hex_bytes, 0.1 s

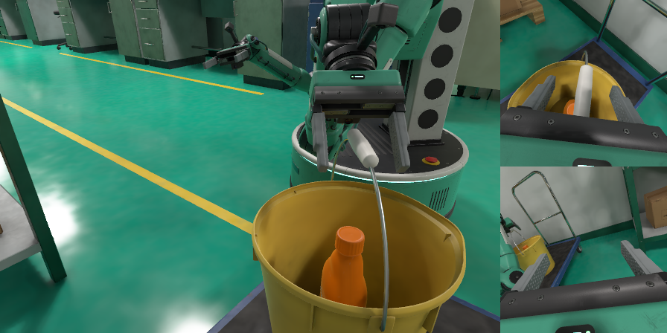R -97 197 1128, -41 7 -91, -88 24 41, 110. L 132 186 371, -3 64 -77, -100 -1 3, 84. Camera 732, -1 46 89, 100 3 0

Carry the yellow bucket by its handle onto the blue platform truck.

80080080080080080000082B80573C800800800289
